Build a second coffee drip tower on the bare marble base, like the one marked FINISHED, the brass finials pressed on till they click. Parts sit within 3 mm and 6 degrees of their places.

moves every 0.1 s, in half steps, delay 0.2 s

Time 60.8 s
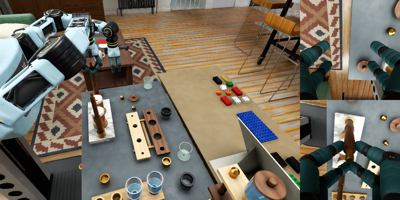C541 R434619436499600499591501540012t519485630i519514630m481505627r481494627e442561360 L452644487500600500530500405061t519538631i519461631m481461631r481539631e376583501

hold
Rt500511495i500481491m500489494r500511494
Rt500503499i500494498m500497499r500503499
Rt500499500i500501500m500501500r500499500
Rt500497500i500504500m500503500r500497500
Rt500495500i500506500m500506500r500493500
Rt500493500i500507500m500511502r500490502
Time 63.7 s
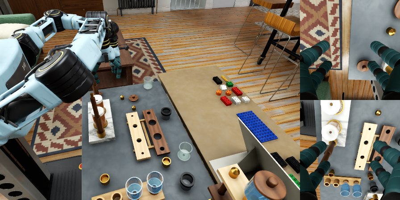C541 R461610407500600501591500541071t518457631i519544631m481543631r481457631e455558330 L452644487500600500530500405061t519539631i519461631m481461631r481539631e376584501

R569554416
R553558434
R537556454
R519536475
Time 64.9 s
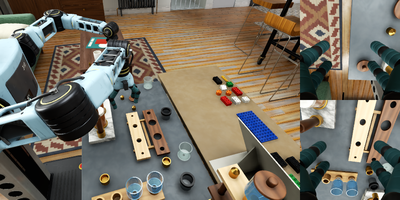C541 R477623390501600500591500541071t518456631i519544631m481543631r481457631e461565315 L453643487501600500530500405061t519539631i519461631m481461631r481539631e378583501

B538498502
B536499501
B528499501
B515499501
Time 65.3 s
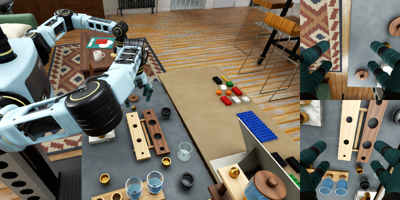C541 R493625394500600500591501541071t518456631i519544631m481543631r481457631e476565319 L468644490500600500530500405061t519539631i519461631m481461631r481539631e392583504

hold
hold
hold
hold
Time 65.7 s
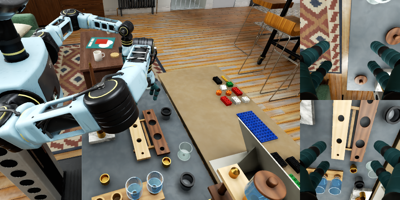C541 R495624394500600500591500541071t518456631i519544631m481543631r481457631e480565319 L470643491500600500531500405061t519538631i519461631m481461631r481539631e395583505

hold
hold
hold
hold
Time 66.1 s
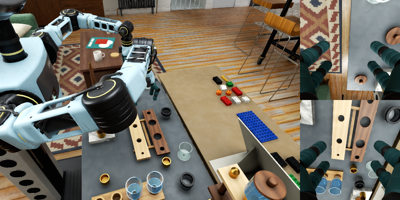C541 R496624394500600500591500541071t518456631i519544631m481543631r481457631e480565319 L471644491500600500531500405061t519538631i519461631m481461631r481539631e395583505

hold
hold
R515528496500504500500
R529556495500506500500
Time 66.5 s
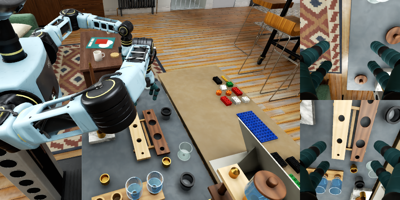C541 R496624394500600500591500541071t518456631i519544631m481543631r481457631e480565319 L471644491500600500531500405061t519538631i519461631m481461631r481539631e395583505

R540586497500510500500
R545600496502512499500
R540610497502512499500e512548516
R538612496502512499500
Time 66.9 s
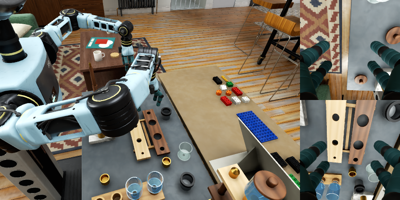C541 R502636394500600499593501536072t518456631i519544631m481544631r481456631e482571321 L471644491500600500531500405061t519539631i519461631m481461631r481539631e395583505

R534614494502512499500
R529614495502512499500
R520602497502510499500
R512584499500508497500
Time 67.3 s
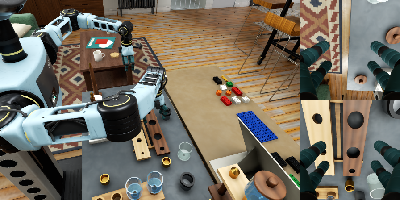C541 R508659394499600499596501529072t518456631i519544631m481544631r481456631e483581324 L471644491500600500531500405061t519539631i519461631m481461631r481539631e395583505

R503552498
R500524497
hold
hold
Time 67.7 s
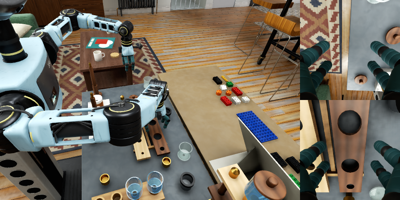C541 R510668394500600499597500526072t518456631i519544631m481544631r481456631e484587326 L470644491500600500531500405061t519538631i519461631m481461631r481539631e395583505

hold
R497510500e499502506
R497522500503500500500e499506506
R496530498
R498530497i500498500m500499500r500502500
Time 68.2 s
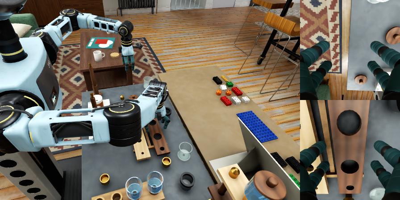C541 R510669394500600500597500526072t518456631i519544631m481544631r481456631e484587327 L470644491500600500531500405061t519538631i519461631m481461631r481539631e395583505

R499526498t500504500i500492500m500493500r500507500
R499520498t501500500i500499500m500499500r500501500
R499512498t500505500i500492500m500492500r500508500
Rt500499500i500502500m500502500r500498500
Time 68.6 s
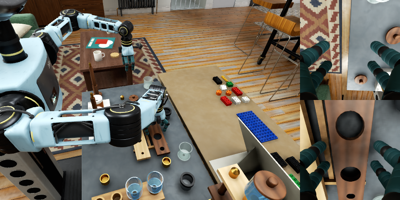C541 R509674394500600500597500526066t518458631i519541631m481541631r481460631e484590328 L471644491500600500531500405061t519539631i519461631m481461631r481539631e395584505

hold
R499500498t500505500i500495500m500495500r500504500
Rt500504500i500495500m500495500r500505500
Rt500505500
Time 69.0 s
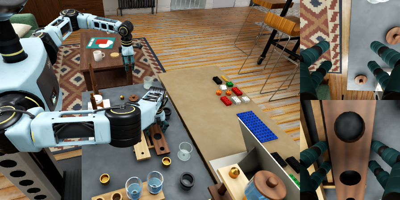C541 R509675394500600501597500526065t518459631i519540631m481540631r481460631e484590328 L470644491500600500531500405061t519538631i519461631m481461631r481539631e395584505

Rt500501500i500499500m500499500r500501500
Rt500510498i500484497m500484497r500516497
Rt500521495i500468491m500468491r500532491
Rt500527493i500459486m500459486r500541486
Rt500522495i500464489m500464489r500536489
Rt500518496i500469492m500470491r500530492
Rt500515497i500474494m500474494r500526494
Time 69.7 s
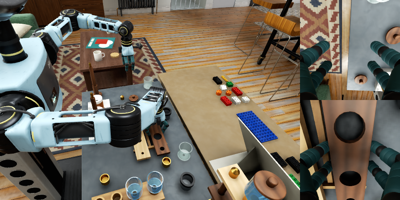C541 R509675394500600501597500526054t518465630i519535631m481535631r481465631e484590328 L471644491500600500531500405061t519538631i519461631m481461631r481539631e395584505

Rt500513498i500477495m500477495r500522495
Rt500512498i500479496m500479496r500521496
R499492498t500511499i500480497m500481497r500519497
R499462498i500481497
R498426497m500480496
R494394499i500480496r500520496
R490378500e496438485
R481370502
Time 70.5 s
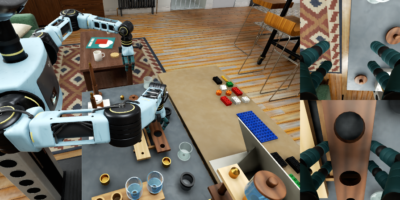C541 R509662394500600501597500526055t518464631i519535631m481535631r481465631e484585325 L471644491500600500531500405061t519538631i519461631m481461631r481539631e395584505

R474370505
R460374508
R450376511e487442500
R440382514e483438501
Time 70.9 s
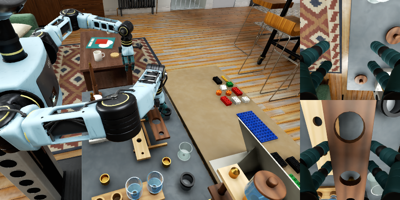C541 R505643395500600501597499526055t518464631i519535631m481535631r481465631e482574322 L470644491500600500531500405061t519538631i519461631m481461631r481539631e395583505

R431388515
R419396519
R410404521
R401414523
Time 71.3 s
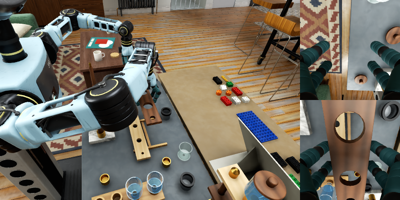C541 R494623398500600501597499526055t518464631i519535631m481535631r481465631e479564322 L470644491500600500531500405061t519538631i519461631m481461631r481539631e395583505

R396422525
R387434527e476456528
R382444527e474456535
R378454528
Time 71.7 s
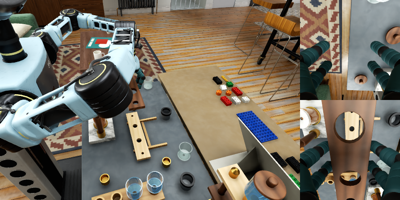C541 R474608403501600501597499526055t518464631i519535631m481535631r481465631e476556325 L471644491500600500531500405061t519539631i519461631m481461631r481539631e395583505

R375464531
R372476530
R375488531
R391504526e472480549
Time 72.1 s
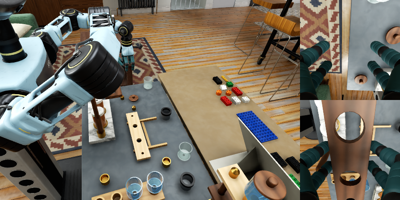C541 R455603408501600500596499526055t518464631i519535631m481535631r481465631e471550333 L470644491500600500531500405061t519539631i519461631m481461631r481539631e395583505

R413516519
R447516510
hold
hold
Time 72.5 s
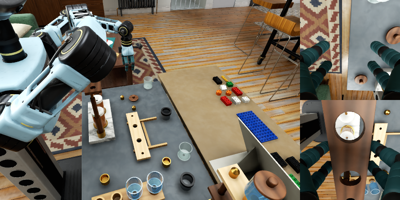C541 R439605412500600500597500526055t518464631i519535631m481535631r481465631e467547340 L470644491500600500531500405061t519538631i519461631m481461631r481539631e395584505

R498500497
hold
hold
R497504500
R497508500
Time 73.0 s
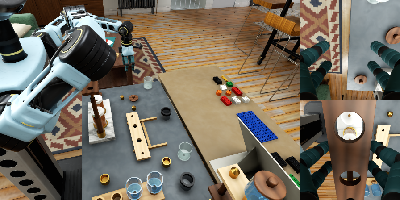C541 R439605412500600501597500526055t518464631i519535631m481535631r481465631e467547340 L470644491500600500531500405061t519538631i519461631m481461631r481539631e395584505

R497510500
R498512497
R498512497
R498512497
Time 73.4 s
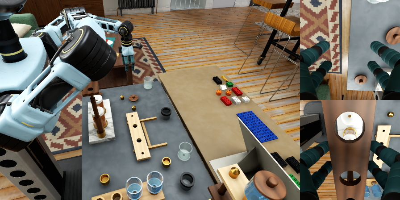C541 R439607412500600500597500526055t518464631i519535631m481535631r481465631e467547341 L471644491500600500531500405061t519538631i519461631m481461631r481539631e395584505

R498512497
R498514497
R499514498
R500512497
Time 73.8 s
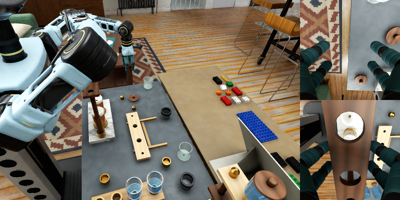C541 R438610412500600501597500526055t518464631i519535631m481535631r481465631e467548341 L470644491500600500531500405061t519539631i519461631m481461631r481539631e395584505

R500512497
R498512497
R498512497
R498512497
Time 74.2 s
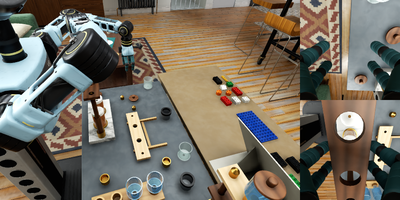C541 R439612412500600500597500526055t518464631i519535631m481535631r481465631e468549342 L471644491500600500531500405061t519538631i519461631m481461631r481539631e395584505

R499512498
R499514498
R499514498
R498514497
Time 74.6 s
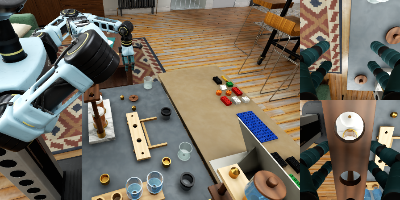C541 R439614412500600500597500526055t518464631i519535631m481535631r481465631e468550342 L470644491500600500531500405061t519539631i519461631m481461631r481539631e395584505

R498510497
R498506497
hold
hold
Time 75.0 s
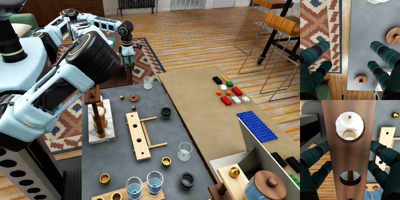C541 R438617412500600501597500526055t518464631i519535631m481535631r481465631e469551342 L471644491500600500531500405061t519538631i519461631m481461631r481539631e395584505

hold
R500524497502502499500
R500552497e506512511
R500578497e508520517
R498586497500500500500e507524522
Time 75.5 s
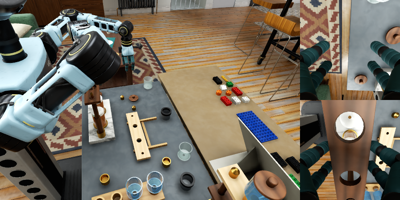C541 R439621412500600501597500525055t518464631i519535631m481535631r481465631e469552343 L470644491500600500531500405061t519539631i519461631m481461631r481539631e395583505

R498586497e507528522
R498576497e506526521
R498558497e505520516
R499538498
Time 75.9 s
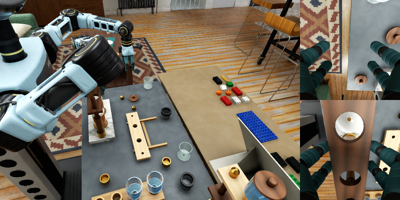C541 R439636412500600500597500525055t518464631i519535631m481535631r481465631e470556347 L471644491500600500531500405061t519538631i519461631m481461631r481539631e395584505

R500520497
hold
hold
hold
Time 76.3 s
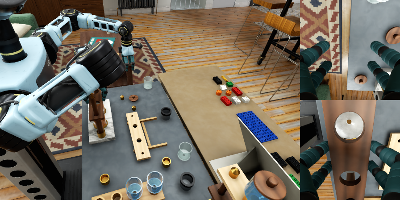C541 R439641412500600501597500525055t518464631i519535631m481535631r481465631e471558348 L470644491500600500531500405061t519538631i519461631m481461631r481539631e395583505

R498500497t500509499i500484497m500484497r500516498
Rt500503500i500495500m500495500r500505500
Rt500499500i500501500m500501500r500499500
R499498498t500497500i500503500m500503500r500497500
Rt500495500i500505500m500505500r500495500
Rt500493500i500507500m500507500r500493500
Rt500495500m500505500r500495500
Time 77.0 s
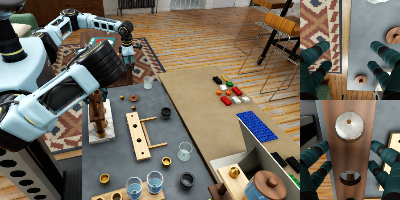C541 R439641412500600501597500525061t518461631i519538631m481538631r481461631e471558348 L470644491500600500531500405061t519538631i519461631m481461631r481539631e395583505

Rt500498500i500503500
hold
hold
R502462496500502500500
R510426493500506500500
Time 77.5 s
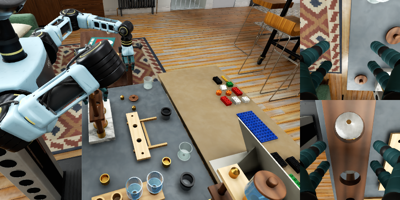C541 R439641412500600501597500525070t518457631i519543631m481543631r481457631e471558348 L470644491500600500531500405061t519539631i519461631m481461631r481539631e395583505

R533404480500512500500
R559406465500518500500t500504500i500496500m500496500r500504500
R585422453500522500500t500507500i500489500m500490500r500511500e509480417
R601438445500522500500t500503500i500497500m500497500r500504500e510488414
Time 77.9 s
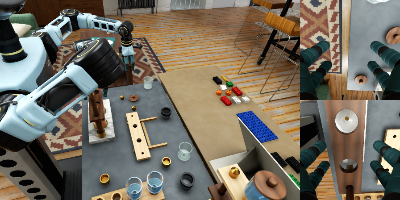C541 R442629411500600501598500521070t518457631i519543631m481543631r481457631e472554340 L470644491500600500531500405061t519538631i519461631m481461631r481539631e395583505

R610454440497522500500t500509500i500487499m500487499r500513499
R615464437497524500500t500499500i500502500m500502500r500498500
R617476435497524500500i500503500
R620484436499524498500
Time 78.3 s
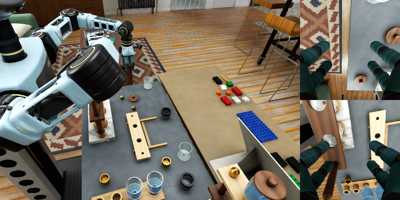C541 R462618400500600501600500506052t518465631i519533631m481533631r481467631e474553325 L471644491500600500531500405061t519539631i519461631m481461631r481539631e395583505

R621492434499522498500e504516439
R621500434499522498500e503518448
R620506433499522498500e503520458
R620512433499524498500e505524464
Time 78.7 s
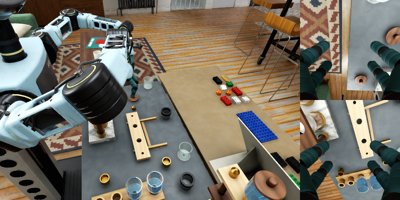C541 R483616390499600501600501493061t518461631i519538631m481538631r481462631e475556313 L471644491500600500531500405061t519538631i519461631m481461631r481539631e395583505

R620518433499524498500e506526472
R618526434499524498500e508526481
R617534435499524498500
R614542438499524498500
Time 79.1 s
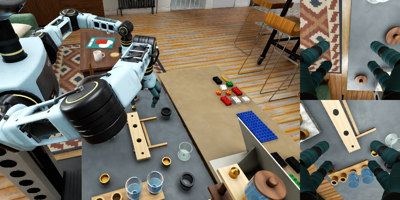C541 R502618380499600501598501480062t518461631i519539631m481539631r481461631e476560307 L471644491500600500531500405061t519539631i519461631m481461631r481539631e395584505

R612552439498522497500
R606562441499522496500
R599576444499522496500
R589588449500524497500
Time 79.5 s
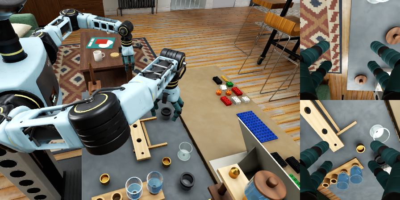C541 R524627369499600500594501466062t518461631i519539631m481539631r481461631e478567307 L471644491500600500531500405061t519538631i519461631m481461631r481539631e395583505

R575602457499524498500e519554528
R562612465499522498500e516556531
R540606477499516496500
R522590486
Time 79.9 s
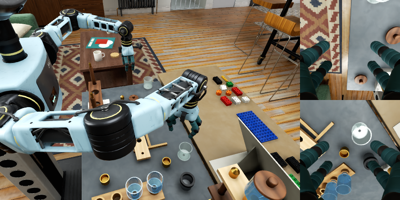C541 R537641362498600500589502454062t518461631i519539631m481539631r481461631e482576312 L471644491500600500531500405061t519539631i519461631m481461631r481539631e395583505

R507558492
R501528494500502497500
hold
R499502498
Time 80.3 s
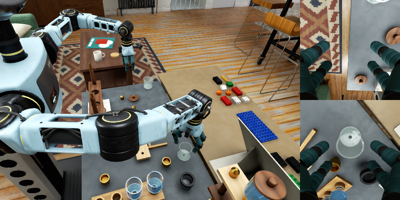C541 R541656360500600500586500450062t518461631i519539631m481539631r481461631e483582313 L471644491500600500531500405061t519538631i519461631m481461631r481539631e395584505

hold
R499502498
R497514500
R497528500
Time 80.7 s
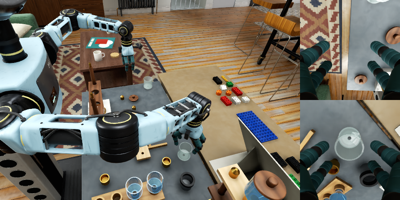C541 R541656360500600500586500449062t518461631i519539631m481539631r481461631e483582313 L471644491500600500531500405061t519539631i519461631m481461631r481539631e395584505

R497538500
R497542500t500505500i500496500m500496500r500504500
R497538500t500508500i500489499m500489499r500511499
R499528498t500504500i500496500m500496500r500503500
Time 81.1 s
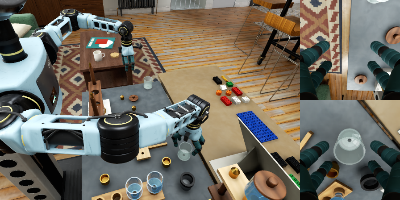C541 R541661360500600500586500449062t518461631i519539631m481539631r481461631e483585314 L471644491500600500531500405061t519539631i519461631m481461631r481539631e395584505

R499516498t500509499i500486498m500486498r500514498
Rt500499500i500503500m500502500r500498500
hold
Rt500503500i500495500m500495500r500505500
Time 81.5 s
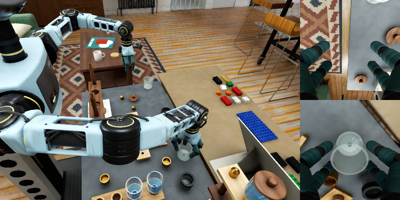C541 R541666360500600500586500449044t518469631i519529631m481529631r481470631e483587315 L471644491500600500531500405061t519538631i519461631m481461631r481539631e395584505

Rt500515497i500478495m500478495r500522495
Rt500526492i500462486m500462486r500538486
Rt500528489i500459479m500458479r500542479
Rt500522492i500466485m500465484r500535485
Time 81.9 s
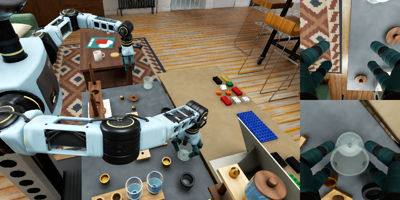C541 R541666360500600500586500449038t519472630i519527631m481527631r481472631e483587315 L471644491500600500531500405061t519538631i519461631m481461631r481539631e395584505

Rt499517496i500472490m500472489r500528490
Rt499513497i500477493m500476492r500523493
Rt499511498i500480494m500480493r500520494
Rt499510498i500483495m500482495r500518495
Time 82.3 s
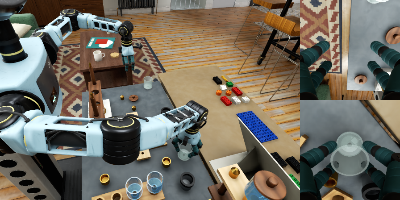C541 R541666360500600500586500449038t519473630i519527630m481527631r481473631e483587315 L471644491500600500531500405061t519538631i519461631m481461631r481539631e395584505

Rt499509499i500484496m500484496r500516496
R496494498t500508498i500486496m500485496r500515496
R494464499500498500500m500486496r500515496
R491428502500494500500t500508498i500487497r500514496e499460496
R477400513500492500500t499507499
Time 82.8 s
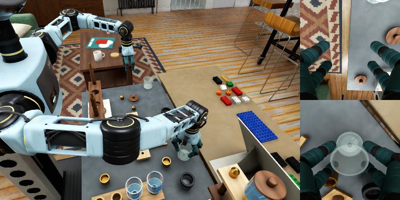C541 R541665360500600500586500449039t519472630i519527631m481527631r481472631e483586314 L471644491500600500531500405061t519538631i519461631m481461631r481539631e395584505

R460388523498490501500t499508499r500515496
R438392535498490501500i500486496
R423402544498488501500
R411416551501488502500e485448487
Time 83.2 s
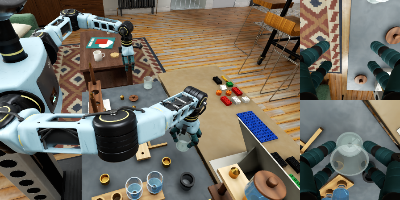C541 R534645365501600500589499455039t519472631i519527631m481527631r481472631e482576311 L471644491500600500531500405061t519539631i519461631m481461631r481539631e395584505

R403428554501488502500i500487497r500514496e488452497
R397438559500488503500e488458504
R394446562500488503500t500507498i500488497m500487496e490464513
R390452564500488503500e490466520
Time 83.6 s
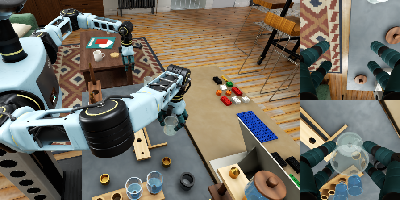C541 R519634373501600500592499461039t519472631i519527631m481527631r481472631e479567309 L470644491500600500531500405061t519539631i519461631m481461631r481539631e395583505

R389458563498488501500
R388464564498488501500t499508498i500486496m500486496r500515496
R386468565500488503500t499509498i501484496m501484496r501517496
R386472565501488502500t499510498m501483495r501518495
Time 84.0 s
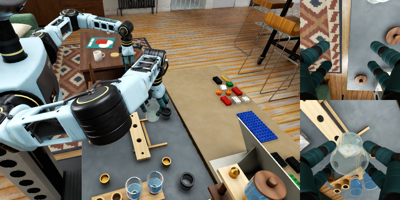C541 R501626385501600499595499468039t519472630i519527631m481527631r481472631e477561312 L471644491500600500531500405061t519538631i519461631m481461631r481539631e395584505

R384476566501488502500i501483495e492472552
R384480566501488502500e491472560
R384484566500488503500e488476567
R384486566501488502500i501484496e486480574
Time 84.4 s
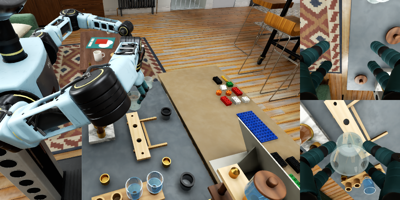C541 R481622396501600499597499474039t519472630i519527631m481527631r481472631e476556321 L471644491500600500531500405061t519538631i519461631m481461631r481539631e395583505

R383490567501488502500e481484577
R383492567501488502500e478486583
R383496567501488502500e473490586
R383500567501488502500e468492590
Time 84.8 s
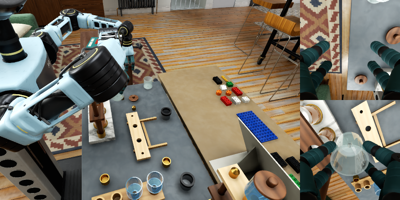C541 R461620408501600499598499481039t519472630i519527631m481527631r481472631e472552334 L471644491500600500531500405061t519539631i519461631m481461631r481539631e395584505

R386506565501490502500
R401514556501492502500
R420520544
R451516525
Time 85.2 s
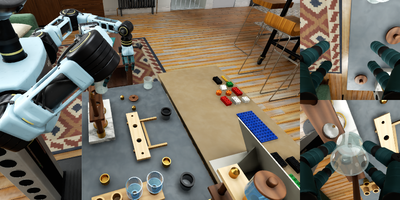C541 R442621419501600498599499488039t519472630i519527631m481527631r481472631e466551349 L470644491500600500531500405061t519539631i519461631m481461631r481539631e395583505

R476508511
hold
hold
hold
